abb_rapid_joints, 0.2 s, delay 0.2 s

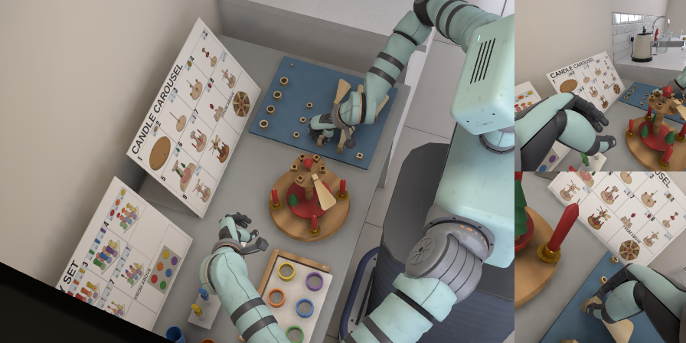R joints 39 52 -81 111 27 -72 115, 390 -181 836, 0 6 -100, 100 -3 0, 1, tips 13 30 105, 14 50 105, 5 36 60. L joints 35 68 -36 105 125 -60 21, 424 198 1068, -34 -51 -79, -84 55 1, 16, tips 13 -25 105, 18 -54 105, 3 -53 105. Torso joints 365. Base. Camera 105 699 2453, 23 -41 -89, -93 -35 -8
T_ROB_R: MoveAbsJ [39.4,52.4,-80.7,110.5,27.0,-71.6,114.8], vmax, fine, tool0;
T_ROB_R: g_MoveTo 0.6;
T_ROB_R: Set_thumb [12.8,29.8,104.8];
T_ROB_R: Set_index [13.5,49.6,105.5];
T_ROB_R: Set_middle [5.5,36.3,60.4];
T_ROB_L: MoveAbsJ [34.6,68.4,-36.3,105.4,124.8,-60.3,21.2], vmax, fine, tool0;
T_ROB_L: g_MoveTo 16.2;
T_ROB_L: Set_thumb [12.8,-24.8,104.8];
T_ROB_L: Set_index [17.7,-53.7,105.3];
T_ROB_L: Set_middle [3.3,-53.5,105.0];
Set_torso [365.3];
Set_base [0.0,0.0,0.0];

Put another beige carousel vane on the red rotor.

T_ROB_R: MoveAbsJ [41.4,55.2,-79.3,116.2,31.8,-75.5,114.6], vmax, fine, tool0;
T_ROB_R: g_MoveTo 0.0;
T_ROB_R: Set_thumb [13.9,40.8,101.4];
T_ROB_R: Set_index [15.1,39.5,102.3];
T_ROB_R: Set_middle [5.5,36.3,57.5];
T_ROB_L: MoveAbsJ [34.6,68.4,-36.3,105.5,124.8,-60.3,21.2], vmax, fine, tool0;
T_ROB_L: g_MoveTo 16.6;
T_ROB_L: Set_index [17.7,-53.1,105.8];
T_ROB_L: Set_middle [3.3,-53.4,104.9];
Set_base [0.1,0.0,0.0];
